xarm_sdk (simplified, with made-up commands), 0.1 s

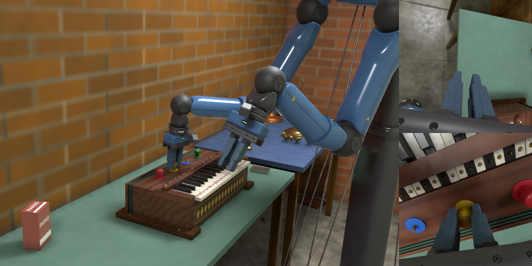R 584 -201 143, 7 -10 -99, 82 58 0, 22. L 577 305 322, 46 8 -88, 58 -78 23, 15. Base. Camera 946 1241 677, -29 -92 -27, -96 29 4
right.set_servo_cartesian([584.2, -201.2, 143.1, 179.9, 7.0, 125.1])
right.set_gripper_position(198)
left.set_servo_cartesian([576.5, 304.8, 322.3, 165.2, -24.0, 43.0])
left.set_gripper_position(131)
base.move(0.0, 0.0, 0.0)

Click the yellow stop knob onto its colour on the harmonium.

right.set_servo_cartesian([584.2, -201.2, 143.3, 179.9, 7.0, 125.1])
right.set_gripper_position(333)
left.set_servo_cartesian([576.4, 304.8, 322.1, 165.2, -24.1, 43.0])
base.move(0.2, 0.0, 0.0)
